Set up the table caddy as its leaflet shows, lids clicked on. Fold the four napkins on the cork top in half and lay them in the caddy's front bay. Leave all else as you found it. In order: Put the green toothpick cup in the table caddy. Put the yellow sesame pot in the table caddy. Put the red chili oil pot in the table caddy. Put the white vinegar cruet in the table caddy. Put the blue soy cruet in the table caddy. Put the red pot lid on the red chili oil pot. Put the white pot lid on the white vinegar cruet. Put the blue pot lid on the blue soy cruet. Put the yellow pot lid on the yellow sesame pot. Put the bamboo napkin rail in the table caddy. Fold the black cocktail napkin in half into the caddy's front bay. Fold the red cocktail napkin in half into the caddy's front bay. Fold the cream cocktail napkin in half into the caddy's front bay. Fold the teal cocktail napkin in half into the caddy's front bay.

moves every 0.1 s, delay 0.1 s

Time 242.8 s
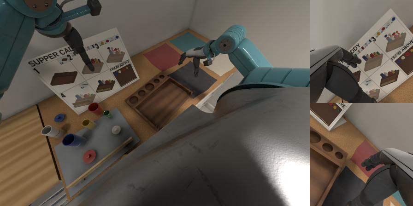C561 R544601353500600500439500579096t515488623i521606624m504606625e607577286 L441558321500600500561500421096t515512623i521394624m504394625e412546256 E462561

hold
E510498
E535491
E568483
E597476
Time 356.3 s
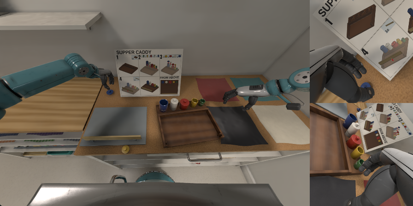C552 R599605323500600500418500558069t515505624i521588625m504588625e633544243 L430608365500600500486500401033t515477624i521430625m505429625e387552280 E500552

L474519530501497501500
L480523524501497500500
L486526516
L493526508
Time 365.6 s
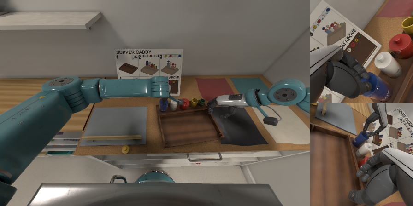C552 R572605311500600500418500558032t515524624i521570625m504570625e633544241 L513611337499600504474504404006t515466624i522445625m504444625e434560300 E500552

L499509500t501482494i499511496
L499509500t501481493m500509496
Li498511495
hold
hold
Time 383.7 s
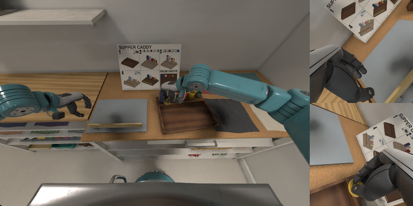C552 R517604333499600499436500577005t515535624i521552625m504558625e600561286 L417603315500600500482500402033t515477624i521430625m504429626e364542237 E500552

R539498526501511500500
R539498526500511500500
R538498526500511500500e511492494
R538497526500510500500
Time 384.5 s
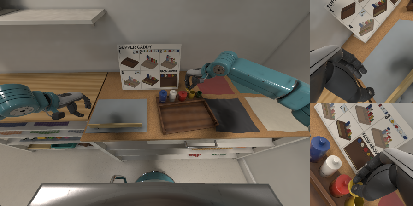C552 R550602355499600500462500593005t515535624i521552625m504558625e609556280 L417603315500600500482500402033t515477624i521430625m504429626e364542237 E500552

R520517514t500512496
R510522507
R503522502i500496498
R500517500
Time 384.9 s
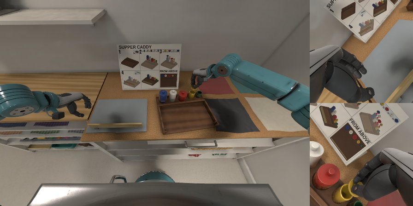C552 R559608361499600500470500595005t515535624i521552624m504558625e610558279 L417603315500600500482500402033t515477624i521430625m504429626e364542237 E500552

R500510500
R500505500500501500500
hold
hold
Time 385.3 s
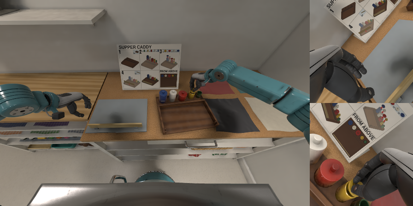C552 R559614361499600500470499595005t515535624i521552624m504558625e609561279 L417603315500600500482500402033t515477624i521430625m504429626e364542237 E500552

hold
R499500499502500498500
R499500499504500497500
hold
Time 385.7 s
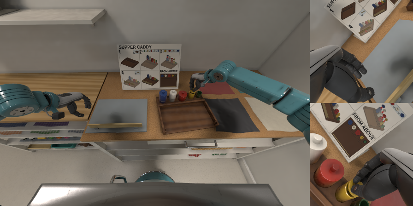C552 R559614361501600502470498595005t515535624i521552624m504558625e609561279 L417603315500600500482500402033t515477624i521430625m504429626e364542237 E500552

R500501499
R500503500
R500503500
R500503500
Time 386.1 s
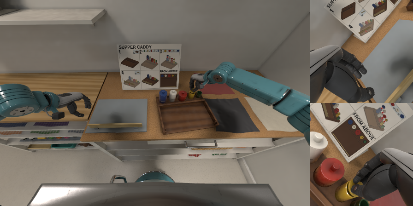C552 R559614361502600504470497595005t515535624i521552624m504558625e609561278 L417603315500600500482500402033t515477624i521430625m504429626e364542237 E500552

R500503500
R500503500
R500503500i500497499
R500502500
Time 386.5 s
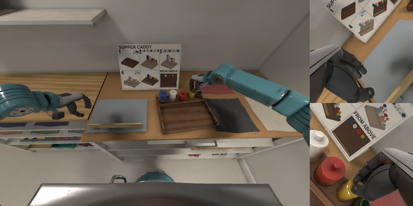C552 R559615361502600504470497595005t515535624i521552624m504558625e609562278 L417603315500600500482500402033t515477624i521430625m504429626e364542237 E500552

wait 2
R500501500
R500503500
R500504500
R500506500t501514495i499496499m500491496
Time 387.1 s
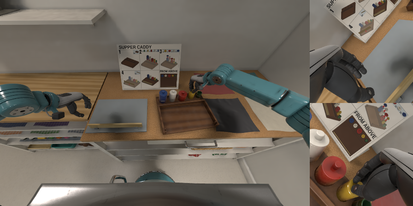C552 R559616361502600504470497595005t515535624i522552624m504558625e609562278 L417603315500600500482500402033t515477624i521430625m504429626e364542238 E500552

R500508500t501516494i499495498m500490495
R500509500t502518494i499493498
R501509500m501490495
Ri499494498
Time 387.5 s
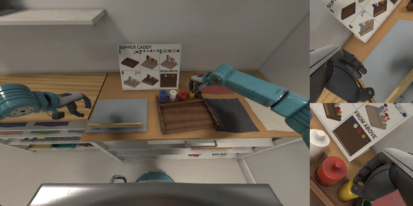C552 R559617362501600504470496595004t515536624i521551624m503558624e609563279 L417603315500600500482500402033t515477624i521430625m504429626e364542238 E500552

hold
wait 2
R501507500
R501504500e501497501
R501502500
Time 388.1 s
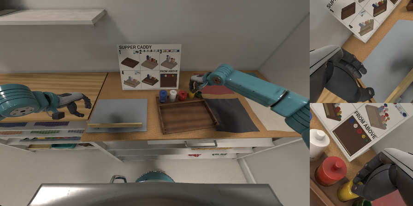C552 R559616362502600504470497595004t515536624i521551625m504558624e609562279 L417603315500600500482500402033t515477624i521430625m504429626e364542238 E500552

R501500500
R501499500
R500498500
Rt500515494i500496498
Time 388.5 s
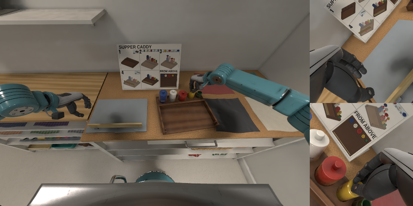C552 R559616361502600504470497595004t516536624i521551625m504558625e609561279 L417603315500600500482500402033t515477624i521430625m504429626e364542237 E500552

Rt499512496i500497499m501491496
hold
hold
R500498500
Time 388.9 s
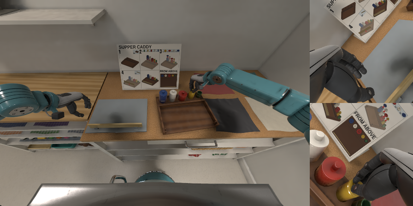C552 R559615361502600504470497595004t516536624i521552625m504558625e609561279 L417603315500600500482500402033t515477624i521430625m504429626e364542237 E500552

R500495500
R500494500502500500500
R500495499
R500498499502499500500
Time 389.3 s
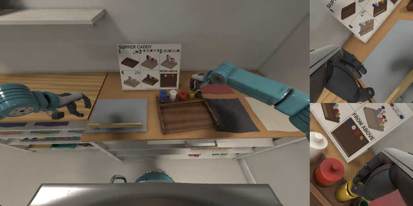C552 R559614361502600505470495595004t515536624i521552625m505558625e610560278 L417603315500600500482500402033t515477624i521430625m504429626e364542237 E500552

hold
R500502500500500500500
R500504500
R500505500
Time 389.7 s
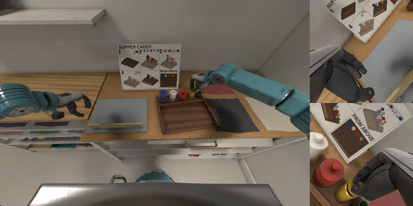C552 R559614361502600506470494595004t515536624i521552625m505558625e610560278 L417603315500600500482500402033t515477624i521430625m504429626e364542237 E500552

R500505500
R500504500
R500504500
R500504500
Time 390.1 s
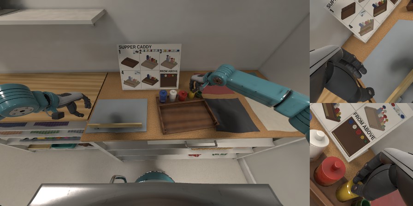C552 R559616361502600506470495595004t515536624i521552625m505558625e610561278 L417603315500600500482500402033t515477624i521430625m504429626e364542237 E500552

R500505500
R501506500t500514495i499496498m500490495
R501508500t500516494i499495498m500489495
R502509500t501518493i499494497
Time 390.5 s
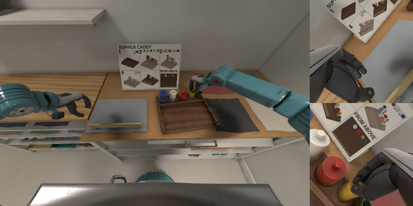C552 R559616362501600507470494595004t515536624i521551625m504558625e610562278 L417603315500600500482500402033t515477624i521430625m504429626e364542238 E500552

R502511500
hold
Rt502518494i499491496m501493498
hold
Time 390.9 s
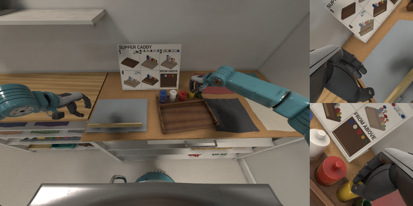C552 R559616362501600507470494595004t515536624i521551624m504558625e610562278 L417603315500600500482500402033t515477624i521430625m504429626e364542238 E500552

hold
hold
R501511499
R501512499500500499500
R501513499500500498500
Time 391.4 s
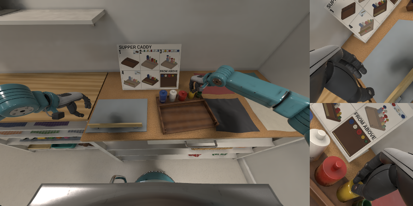C552 R559616362501600507470494595004t515537624i521551624m504559625e610562278 L417603315500600500482500402033t515477624i521430625m504429626e364542238 E500552

R501514499
hold
R502514500499501499500
hold
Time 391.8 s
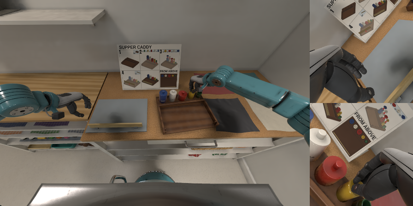C552 R559616362503600507470494595004t515537624i521551624m504559626e610562278 L417603315500600500482500402033t515477624i521430625m504429626e364542238 E500552

hold
R501511500
R501507500
R501504500
R501501500
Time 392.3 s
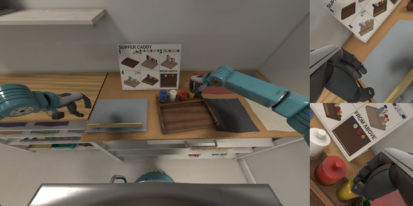C552 R559616361504600507470495595004t515537624i521551624m504559626e609562278 L417603315500600500482500402033t515477624i521430625m504429626e364542238 E500552

R500499500
R500497500t502518493i499489495m501491496
Rt501512496i500493497m500492497
hold
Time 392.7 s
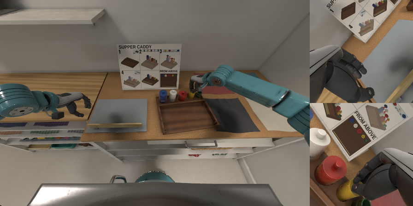C552 R559616361504600506470495595003t515537624i520551624m504559626e610562278 L417603315500600500482500402033t515477624i521430625m504429626e364542237 E500552

R500499501
Ri499494498
hold
hold
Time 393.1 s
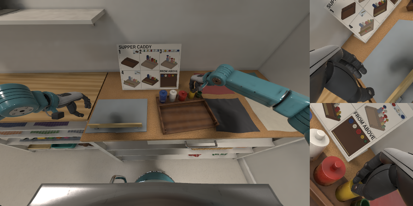C552 R559615361504600507470495595003t516537624i521550624m503559626e610562278 L417603315500600500482500402033t515477624i521430625m504429626e364542237 E500552

hold
R500502500
R500503500
R500503499
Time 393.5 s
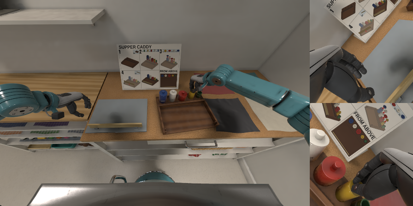C552 R559616361504600507470495595003t515537624i521550624m503559626e609562278 L417603315500600500482500402033t515477624i521430625m504429626e364542237 E500552

hold
R500502500
hold
Rt501514495i499494497m502491496
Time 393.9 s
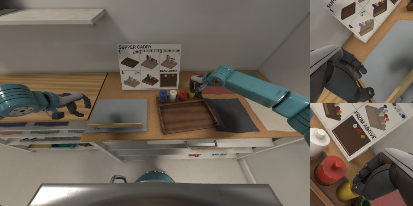C552 R559616361504600507470495595003t515537624i521550624m503559626e609562278 L417603315500600500482500402033t515477624i521430625m504429626e364542237 E500552

Rt501516495i499492497
Rt501518493i499491496m501490495
Rt501509497i500496498m500495498
Rt501500500i500501500m499500500
Rt500499500m500501500
Rt500498500i500502500m500502500
Rt500498500i500503500m500502500
Rt501497500i500504500m500503500
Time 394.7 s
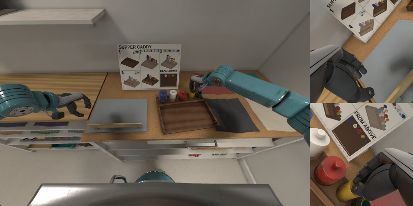C552 R559616361504600507470495595006t515535624i520551624m503561626e609562278 L417603315500600500482500402033t515477624i521430625m504429626e364542237 E500552

Rt501490500i500515501m500507499
Rt501484500i500518501m501509499
Rt500483500i501514501m501507499
Rt500487500m501503500
